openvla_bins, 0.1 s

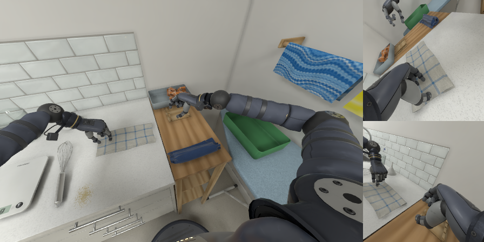R -32 -48 606, -54 55 63, -60 -78 17, 26, tips 15 18 124, 15 75 125, 6 44 74, -10 40 66, -22 39 59. L -379 94 623, 0 70 71, -95 22 -22, 20, tips 15 -22 125, 15 -71 126, 7 -43 74, -10 -40 66, -21 -39 60. Base. Head -20 46. Camera 1443, 0 -70 -72

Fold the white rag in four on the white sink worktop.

128 128 128 128 128 128 69 128 128 128 128 128 128 128 128 128 128 128 128 128 128 128 128 129 129 128 128 128 53 128 128 128 128 128 128 128 128 128 128 128 128 128 128 128 128 128 128 128 128
